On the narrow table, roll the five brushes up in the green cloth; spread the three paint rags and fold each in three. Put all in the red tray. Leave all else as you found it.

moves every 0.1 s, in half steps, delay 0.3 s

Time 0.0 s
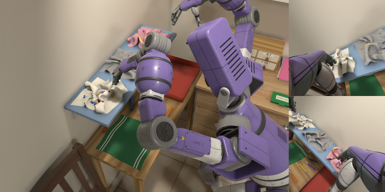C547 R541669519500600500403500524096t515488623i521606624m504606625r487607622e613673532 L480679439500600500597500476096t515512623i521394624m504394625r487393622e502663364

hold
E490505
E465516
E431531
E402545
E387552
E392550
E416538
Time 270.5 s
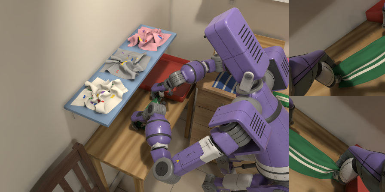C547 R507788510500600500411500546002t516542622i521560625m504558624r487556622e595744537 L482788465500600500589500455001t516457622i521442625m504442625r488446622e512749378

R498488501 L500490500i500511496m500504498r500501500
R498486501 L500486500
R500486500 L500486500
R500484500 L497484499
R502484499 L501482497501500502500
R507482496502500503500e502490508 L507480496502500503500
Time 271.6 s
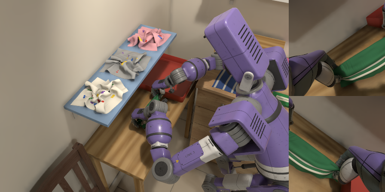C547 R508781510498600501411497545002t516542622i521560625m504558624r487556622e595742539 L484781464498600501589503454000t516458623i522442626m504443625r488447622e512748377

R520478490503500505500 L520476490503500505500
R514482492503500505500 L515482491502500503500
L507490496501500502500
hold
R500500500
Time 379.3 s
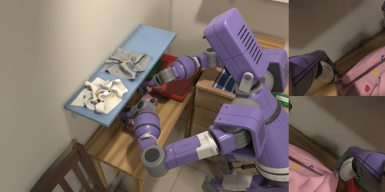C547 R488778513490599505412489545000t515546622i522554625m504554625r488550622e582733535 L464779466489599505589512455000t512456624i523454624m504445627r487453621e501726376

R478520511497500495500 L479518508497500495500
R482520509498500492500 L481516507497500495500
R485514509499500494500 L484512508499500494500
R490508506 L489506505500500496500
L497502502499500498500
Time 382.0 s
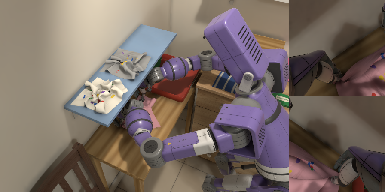C547 R480786516500600500411500546022t515529624i521565625m504565625r488566622e574732529 L456786470500600500589500455000t512455624i523454624m504445627r487453621e500727387

hold
hold
hold
R490504487
R483508475
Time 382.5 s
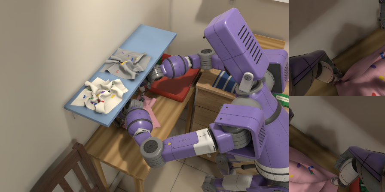C547 R479781515500600500411500546025t515527624i521567625m504567626r488568622e573730529 L456786470500600500589500455000t512455624i523454624m504445627r487453621e500727387

R482510474
R486512481501500502500
R492514491
R498516497
R500518500
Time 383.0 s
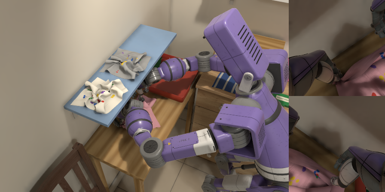C547 R476783511500600500411500546025t515527624i521567625m504567626r488568622e570731525 L456786470500600500589500455000t512455624i523454624m504445627r487453621e500727387

R500518500
R500514500
R500510500
R500508500
R500506500t500502500i500498500m500498500r500498500
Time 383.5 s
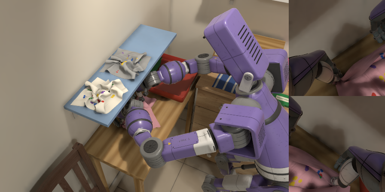C547 R475787510499600500411499546025t515527624i521567625m504567626r488568622e569733523 L456786470500600500589500455000t512455624i523454624m504445627r487453621e500727387

Rt501506499r500494500
R503506501t500503500i500499500m500497500r500498500
R504506500t501503500i500499500m500499500r500496500
R504504500t501510498i500495499m501497499r500496500
R503504498t502518494i500489497m501494498
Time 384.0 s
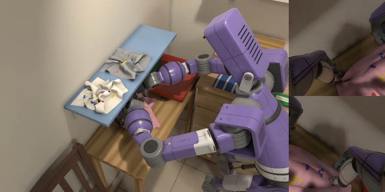C547 R475788510499600500411499546021t515529624i521565625m504565626r488564622e569734523 L456786470500600500589500455000t512455624i523454624m504445627r487453621e500727387

R503504498t502520492i500488496m500493497r500497500
Rm500494498r500498500
R504500500t501509496i499494498r500498500
Rt501509497i499493498
R502500499m500498500r500498500
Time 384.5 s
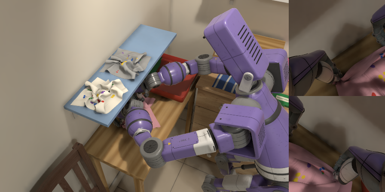C547 R476789509499600500411499546000t516544620i521558623m504558623r488559622e570735523 L456786470500600500589500455000t512455624i523454624m504445627r487453621e500727387

R503500498t501510497i500492498
R503500498t501510496i500491497m500497499r500498500e500494504
Rt501511496i500490497m500496499r500498500
hold
Ri499489497
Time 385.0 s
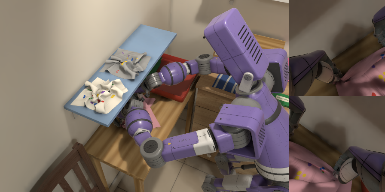C547 R477789509499600500411499546000t516545621i521558624m504557624r488557622e571735524 L456786470500600500589500455000t512455624i523454624m504445627r487453621e500727387

Rt501512495m500496499r500498500
Ri499489496
Rt501513495i500488496
Rt502514494m501496498
Rr500499500
hold
L500500500
R502494499 L502496499
R502486499 L503490498501500502500
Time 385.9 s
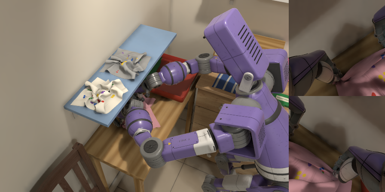C547 R477788509499600500411499546000t516545622i522557625m504555624r488553622e570734524 L456786470500600500589500455000t512455624i523454624m504445627r487453621e500727387

R502478499 L503486498
R503476498502500503500r500499500 L505484497502500503500
R510472496504500510500 L513480494504500510500
R517468494508500516500 L520474490508500516500e503492470
R522466489510500520500 L523470488509500518500
R525466487509500518500 L525468487509500518500
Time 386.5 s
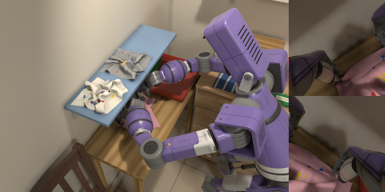C547 R478784509498600501411498546000t516545622i522557625m504555624r488552622e571733525 L457783470498600501589502455000t512455624i523454624m504445627r487453621e500726385

R528466488509500518500 L527468486509500518500
R528464488509500518500 L529466487510500517500
R528460485509500515500t501514494e516492518 L529462487509500515500
R530456484508500514500 L530458484507500515500
R533454485507500512500m500496499 L532454483506500513500
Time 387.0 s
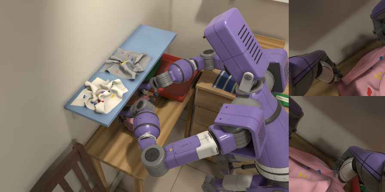C547 R483775506481598509413479545000t516545622i522557625m504554624r488552622e578733532 L463775467481598509587521455000t512456624i523454624m504445627r487453621e501725376

R533452485506500513500 L535452484506500513500e504484476
R533450485506500513500i498487495 L535452484506500513500e503482475
R535450484507500512500m500496498 L535450484507500512500
R536450483507500512500t501515493 L535448481507500512500
R533452482506500510500e502486508 L533452482506500513500
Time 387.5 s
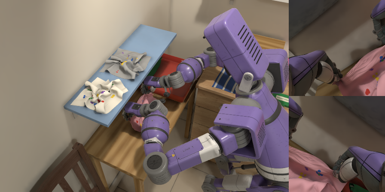C547 R491762502468593516417464543000t516545622i522557625m504554624r488552622e583732536 L471762463468593516583536458000t512456624i523454624m504445627r487453621e503723368

R522470489503500505500e501488506 L520470490
Re498494501
hold
L500502500
hold
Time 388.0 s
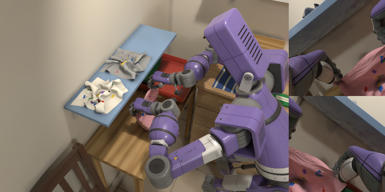C547 R500750498458588521421453540000t516545622i521557625m504554624r488552622e584729539 L479750458458588521579547460000t512456624i523454624m504445627r487453621e504721363

hold
hold
hold
hold
hold
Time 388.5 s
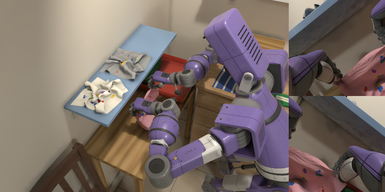C547 R500750498459589521421454540000t516545622i521557625m504554624r488552622e584729539 L479750458458588521579547460000t512456624i523454624m504445627r487453621e504721363

hold
hold
hold
hold
hold
hold
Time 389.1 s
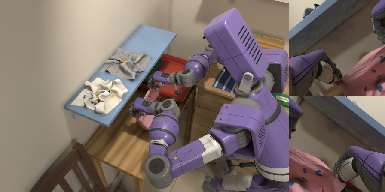C547 R500750498459589521421454540000t516545622i521557625m504554624r488552622e584729539 L479750458458588521579547460000t512456624i523454624m504445627r487453621e504721363

B493500500
B479499500
B463498499
L510494496501500502500 B453497499
R505496497501500502500 B452497499
B458497500
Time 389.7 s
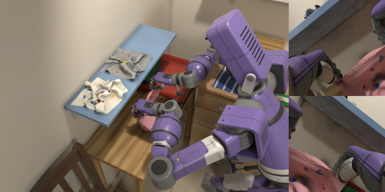C547 R504750496459589521421454540000t516545622i521557625m504554624r488552622e588729537 L483751456459589521579546460000t512456624i523454624m504445627r487453621e507721361

B472498500
B489499500
hold
hold
B499500500
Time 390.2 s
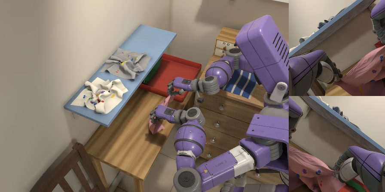C547 R525749485458588522422453540000t516545622i521557625m504554624r488552622e608729526 L504749445458588521578547460000t512456624i523454624m504446627r487453621e527721351

hold
hold
hold
hold
hold
